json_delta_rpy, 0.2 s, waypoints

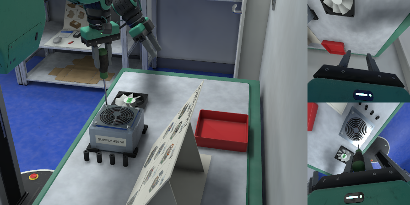R 449 -78 263, 1 0 -100, -71 -70 -1, 29. L 563 183 202, 57 -5 -82, 8 100 -1, 50. Base. Camera 859 -1146 795, -19 84 -52, 98 22 0

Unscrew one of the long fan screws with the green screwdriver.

{"right": {"position": {"x": -0.8, "y": -1.6, "z": -4.7}, "rotation": {"roll": 0.0, "pitch": 0.1, "yaw": 27.1}, "grip": 0.00}, "left": {"position": {"x": 0.3, "y": -0.4, "z": 0.1}, "rotation": {"roll": 0.1, "pitch": -0.1, "yaw": -0.6}}, "base": {"forward": 0.2, "left": 0.3, "turn_left": 0.0}}
